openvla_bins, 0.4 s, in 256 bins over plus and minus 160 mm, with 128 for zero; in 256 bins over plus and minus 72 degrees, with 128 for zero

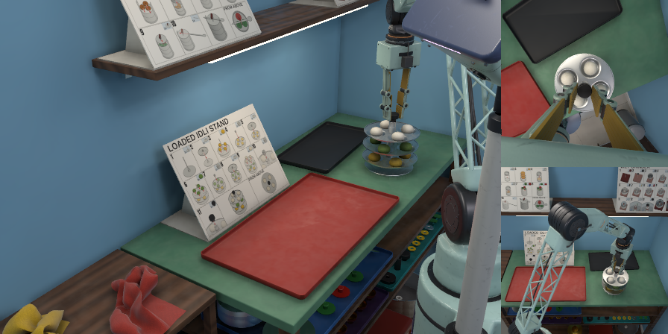R 489 -189 1949, 3 90 43, 93 -18 31, 36. Camera 1715, -2 -90 -43

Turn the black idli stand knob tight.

128 128 128 127 107 118 75
